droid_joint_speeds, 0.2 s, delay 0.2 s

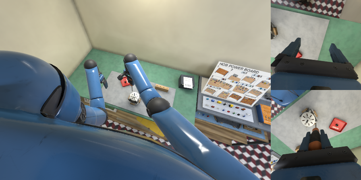R joints -48 50 44 0 -94 62, 493 249 227, 0 0 -100, 23 97 0, 30. L joints 40 11 99 0 -110 -34, 401 480 165, 0 0 -100, -10 99 0, 94. Torso joints 803. Base. Head 25 60. Camera 90 28 912, 45 21 -87, 43 -90 0

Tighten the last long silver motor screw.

[0.00, 0.01, -0.02, 0.00, 0.02, -2.15, 0.74, 0.00, 0.01, -0.01, 0.00, 0.00, 0.00, 0.00, 0.000, 0.000, 0.000, 0.00, 0.00, 0.00]
